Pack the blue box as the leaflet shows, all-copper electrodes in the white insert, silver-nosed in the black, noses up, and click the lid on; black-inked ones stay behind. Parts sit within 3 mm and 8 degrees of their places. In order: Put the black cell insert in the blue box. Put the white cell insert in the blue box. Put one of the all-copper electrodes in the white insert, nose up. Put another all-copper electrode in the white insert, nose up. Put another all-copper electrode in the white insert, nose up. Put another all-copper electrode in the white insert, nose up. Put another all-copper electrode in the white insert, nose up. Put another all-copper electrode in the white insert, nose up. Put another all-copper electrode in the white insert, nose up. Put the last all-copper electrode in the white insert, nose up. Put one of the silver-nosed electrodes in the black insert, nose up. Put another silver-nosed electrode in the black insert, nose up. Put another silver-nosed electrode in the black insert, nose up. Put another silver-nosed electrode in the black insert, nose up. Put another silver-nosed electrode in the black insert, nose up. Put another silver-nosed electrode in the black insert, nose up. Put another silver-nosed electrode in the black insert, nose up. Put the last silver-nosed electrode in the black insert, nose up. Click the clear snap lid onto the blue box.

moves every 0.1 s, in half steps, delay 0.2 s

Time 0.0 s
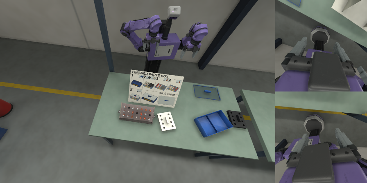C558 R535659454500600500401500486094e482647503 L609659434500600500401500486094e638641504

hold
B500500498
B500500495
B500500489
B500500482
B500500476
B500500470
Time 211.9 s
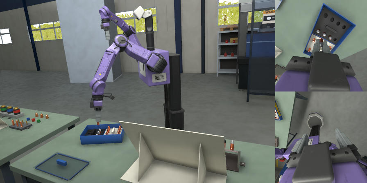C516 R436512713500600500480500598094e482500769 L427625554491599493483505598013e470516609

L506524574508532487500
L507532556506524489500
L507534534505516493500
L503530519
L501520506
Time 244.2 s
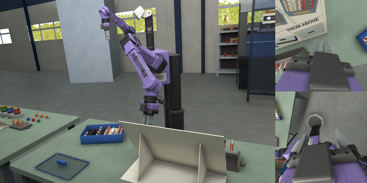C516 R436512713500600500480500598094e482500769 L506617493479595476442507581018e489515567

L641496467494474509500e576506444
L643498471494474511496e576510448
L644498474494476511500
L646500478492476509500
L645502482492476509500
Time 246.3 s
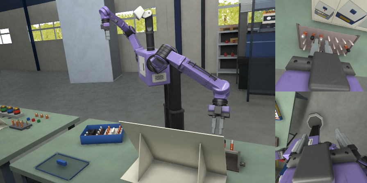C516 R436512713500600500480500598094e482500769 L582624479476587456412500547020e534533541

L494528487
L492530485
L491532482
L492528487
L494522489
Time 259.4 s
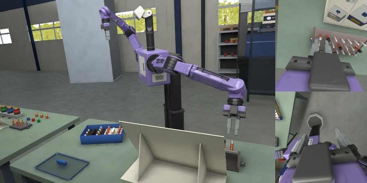C516 R436512713500600500480500598094e482500769 L597623471476587457412500547020e543549539

hold
L502502502
L502506502498498500500
L500514500
L495524493
L492534485
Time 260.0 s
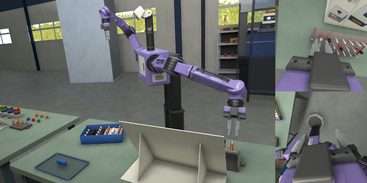C516 R436512713500600500480500598094e482500769 L597624471477587456412500547020e543549539

L491540480
L491538480
L492530485
L495518491
hold
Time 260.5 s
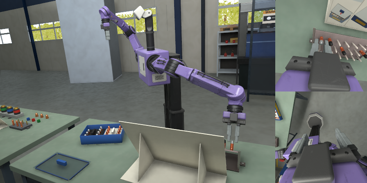C516 R436512713500600500480500598094e482500769 L596631468477587455411500546020e546553539

hold
L500498500500500500479
hold
hold
hold
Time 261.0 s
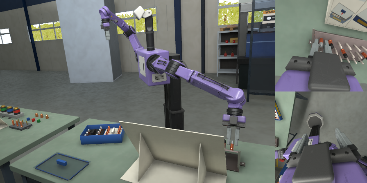C516 R436512713500600500480500598094e482500769 L595633467477587455411500546013e546554539

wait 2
L503486505
L508472513
L514448525
L514430535
L497420544500502498500
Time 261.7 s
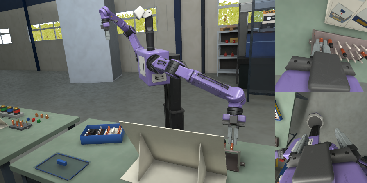C516 R436512713500600500480500598094e482500769 L596629469477587456411500546013e545552539

L468420547500506498500
L427436547503510496500
L395452543505512497500
L370470539505514495500
L360478539505516495500
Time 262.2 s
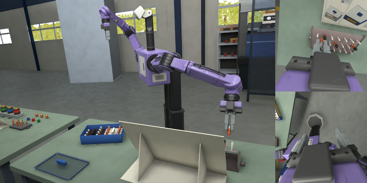C516 R437512713500600500480500598094e482500769 L591616477477587456413502549013e532537540

L356484539507518495500
L356486539507518495500
L356486539507518493500e392460551
L357488541505518493500e391468559
L357488543505518493500e394474565
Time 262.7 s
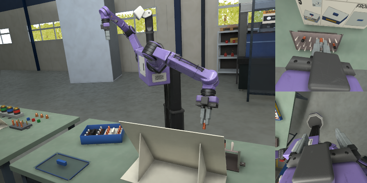C516 R436512713500600500480500598094e482500769 L560611485477589461419504559013e510524548

L357490543505518493500e401476571
L359490543505518493500e404480577
L359490545507518493500e409484582
L360490547507518493500e416490587
L360492549507520493500e424492591
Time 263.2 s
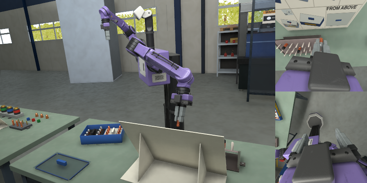C516 R436512713500600500480500598094e482500769 L534608492478591466426507567013e489520562

L360494549505520493500e429496594
L361494552505520493500e437500595
L363496552505520493500e443504596
L365496554505520493500e452506595
L365498556505520493500e460508593
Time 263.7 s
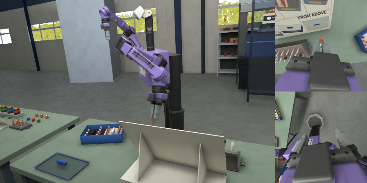C516 R436512713500600500480500598094e482500769 L506607501479594472436508577013e474519582

L367500557505520493500e465512589
L368502559506520491500e471514586
L370504561506522491500e476516581
L369506565508522491500e481516576
L371508568508522491500e486518571
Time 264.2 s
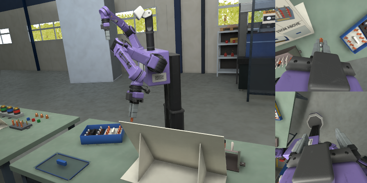C516 R436512713500600500480500598094e482500769 L475607514481596479449509586013e467522600

L375510570508522491500e494508560
L378512573506524491500e505492545
L380514577506526491500e513476529
L381516579506526491500e517470517
L384520584506526489500e517472507
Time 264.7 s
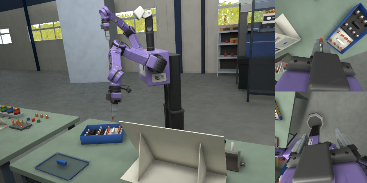C516 R436512713500600500480500598094e482500769 L449609528485598486465508593013e466522612

L390524589508526489500e512478498
L393530594508528489500e510484491
L399534596508528489500e504492487
L406540602508528489500e501498484
L413542605508528489500e495506481
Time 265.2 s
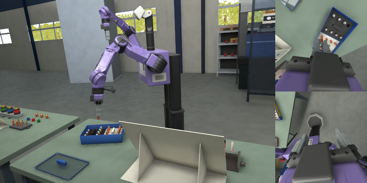C516 R436512713500600500480500598094e482500769 L427615546492599494484505599013e468518612

L424548601506528491500e491514482
L436554591506524491500e487524482
L452556571505520493500e482532485
L465554551505514495500
L481544529
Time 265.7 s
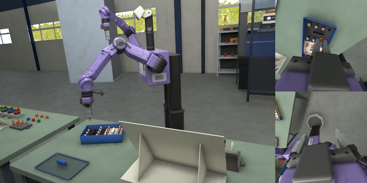C516 R436512713500600500480500598094e482500769 L412624564498600498501502600013e466522609

L491534515
L497520506
L500512502
hold
hold
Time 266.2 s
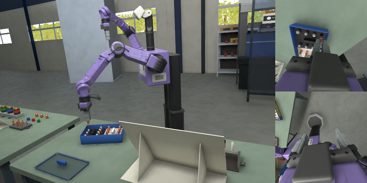C516 R436512713500600500480500598094e482500769 L409631570500600500506500600013e464527608

hold
L504512503
L507524505500502498500
L507542505
L506552503
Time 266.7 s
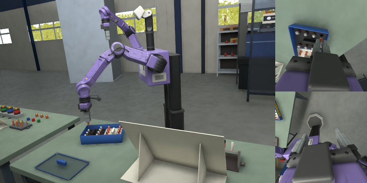C516 R436512713500600500480500598094e482500769 L409633570500600500506500600013e463527608

L502554502
L500550500
L500542500498500500500
L502538500
L502530500
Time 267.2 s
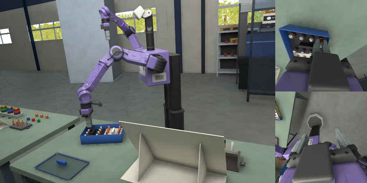C516 R436512713500600500480500598094e482500769 L409644570501600500506500600013e461534606

L500526500
L500516500
hold
hold
hold
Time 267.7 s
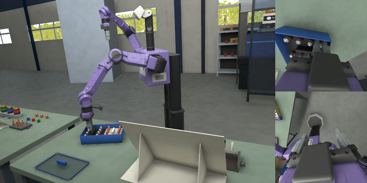C516 R436512713500600500480500598094e482500769 L410648570501600499506501600013e460537606

L500500500500500500514
L500500500500500500505
hold
hold
hold
hold
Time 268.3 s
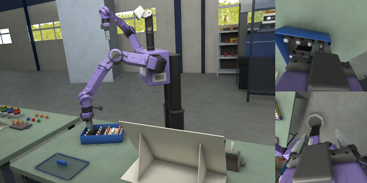C516 R436512713500600500480500598094e482500769 L410649570501600499506501600018e460537606

L500492500
L500480500
L500458502
L501432508e513458520
L500414526e522440526
L501404553e532424526
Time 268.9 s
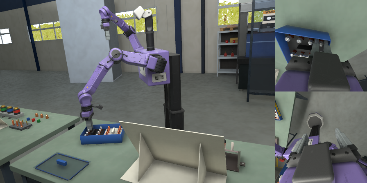C516 R436512713500600500480500598094e482500769 L410645571501600499506500600018e461533607

L503406580e541416521
L503414600502500500500e545416520
L504424610e546426516
L503432612e545436512
L502440606e541448511
